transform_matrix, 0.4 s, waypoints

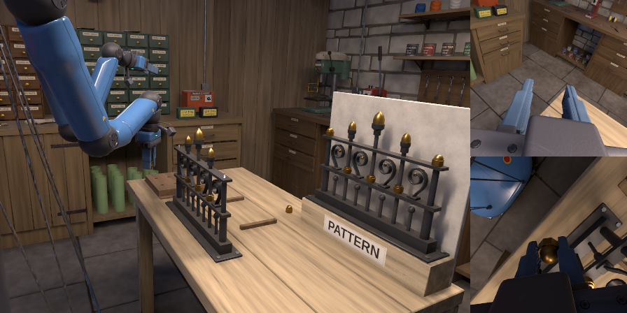R 389 161 208, -4 3 -100, 62 79 0, 25. L 493 496 525, 79 54 -29, 57 -82 0, 40. Base. Camera 76 -1082 573, 45 85 -25, 89 -46 3
right matrix: -0.786 0.617 -0.037 0.389 0.616 0.787 0.029 0.161 0.047 0.000 -0.999 0.208; gripper: 0.025
left matrix: 0.237 0.568 0.788 0.493 0.163 -0.823 0.544 0.496 0.958 0.000 -0.288 0.525; gripper: 0.040
base: 0.000 0.000 0.000

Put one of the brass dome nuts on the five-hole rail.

right matrix: -0.990 0.138 -0.025 0.420 0.138 0.990 0.003 0.201 0.025 -0.001 -1.000 0.257; gripper: 0.000
left matrix: 0.237 0.567 0.789 0.493 0.163 -0.823 0.543 0.496 0.958 0.000 -0.288 0.525
